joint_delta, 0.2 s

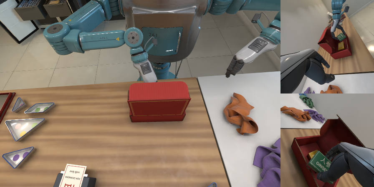R joints 103 33 -89 130 56 -79 73, 453 -41 110, -1 -1 -100, 89 46 -1, 52, tips 15 11 125, 21 78 125, 4 78 126. L joints 82 88 -51 132 105 -61 -6, 419 270 193, 6 -7 -100, -64 76 -9, 14, tips 15 -27 125, 15 -67 126, 7 -43 74. Torso joints 187. Base. Camera 808 -10 633, -52 -11 -84, -10 99 -7

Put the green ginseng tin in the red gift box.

R489397480427454398666485t502527495i500482496m500490498 L498501498500500503498499t500500500i500500500m500500500 T501 B500500500
